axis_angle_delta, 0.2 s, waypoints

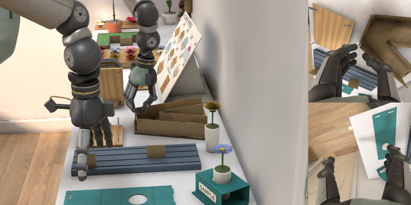R 475 -361 225, 0 0 -100, 0 100 0, 126, tips 0 -75 145, 23 74 147, 0 74 147, -23 74 147. L 477 202 98, -15 -7 -99, 86 49 -17, 12, tips 0 16 145, 23 -14 147, 0 -14 147, -23 -14 147. Camera 776 -1331 771, -15 91 -39, 99 15 -3

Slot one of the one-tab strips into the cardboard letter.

right position: 0.0 0.0 0.0; rotation: 0.60 -0.22 -0.77 0.1
left position: 1.0 -2.4 -0.1; rotation: -0.01 -0.05 1.00 9.0; gripper: 1.2; thumb: 0.0 0.1 0.0; index: 0.0 0.0 0.0; middle: 0.0 0.0 0.0; ring: 0.0 0.0 0.0
